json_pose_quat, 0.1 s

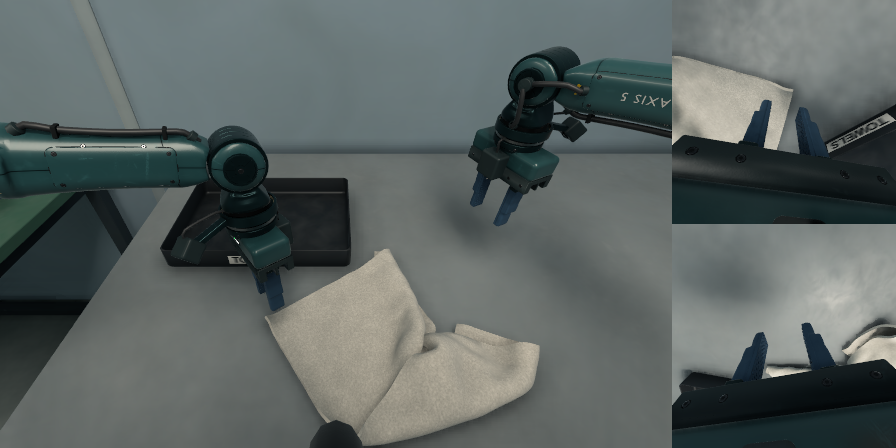R 549 -253 922, 5 0 -100, -90 -43 -4, 44. L 420 97 866, -10 -7 -99, 81 57 -12, 32. Base. Head 0 40. Camera 114 0 1254, 77 0 -64, 0 -100 0
{"right": {"position": [0.549, -0.253, 0.922], "rotation": [0.013, -0.844, 0.536, -0.019], "gripper": 0.044}, "left": {"position": [0.420, 0.097, 0.866], "rotation": [0.031, -0.462, -0.885, 0.053], "gripper": 0.032}, "base": [0.000, 0.000, 0.000], "head": [0.000, 0.699]}

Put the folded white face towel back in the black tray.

{"left": {"position": [0.420, 0.093, 0.845], "rotation": [0.032, -0.454, -0.888, 0.060]}}
